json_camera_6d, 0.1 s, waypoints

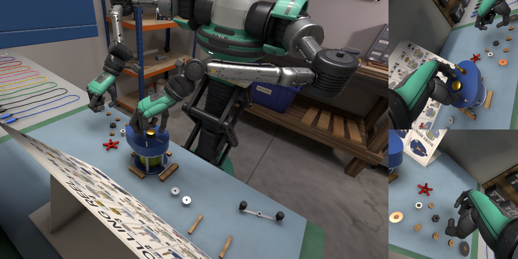R -336 -74 743, -13 79 60, -56 44 -70, 19, tips 17 24 106, 17 71 107, 7 43 74, -10 40 66, -21 39 59. L -128 -1 583, -14 79 60, 96 -3 27, 41, tips 14 -19 125, 24 -75 126, 6 -75 126, -10 -40 66, -22 -39 59. Base. Camera 525, 12 -79 -60
{"right": {"position": [-0.336, -0.074, 0.743], "rotation": [0.817, 0.428, -0.387, -0.562, 0.440, -0.701], "gripper": 0.019, "thumb": [0.017, 0.024, 0.106], "index": [0.017, 0.071, 0.107], "middle": [0.007, 0.043, 0.074], "ring": [-0.010, 0.040, 0.066], "little": [-0.021, 0.039, 0.059]}, "left": {"position": [-0.128, -0.001, 0.583], "rotation": [-0.233, -0.616, 0.753, 0.962, -0.032, 0.271], "gripper": 0.041, "thumb": [0.014, -0.019, 0.125], "index": [0.024, -0.075, 0.126], "middle": [0.006, -0.075, 0.126], "ring": [-0.010, -0.040, 0.066], "little": [-0.022, -0.039, 0.059]}, "base": [0.000, 0.000, 0.000]}

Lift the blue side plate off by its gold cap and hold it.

{"right": {"position": [-0.336, -0.074, 0.743], "rotation": [0.817, 0.427, -0.388, -0.562, 0.441, -0.700], "gripper": 0.018, "thumb": [0.017, 0.024, 0.107], "index": [0.017, 0.070, 0.108], "middle": [0.007, 0.043, 0.074], "ring": [-0.010, 0.040, 0.066], "little": [-0.021, 0.039, 0.060]}, "left": {"position": [-0.129, 0.005, 0.588], "rotation": [-0.236, -0.617, 0.751, 0.961, -0.032, 0.276], "gripper": 0.019, "thumb": [0.015, -0.032, 0.125], "index": [0.024, -0.062, 0.126], "middle": [0.006, -0.063, 0.126], "ring": [-0.010, -0.040, 0.066], "little": [-0.021, -0.039, 0.059]}, "base": [0.000, 0.000, 0.000]}
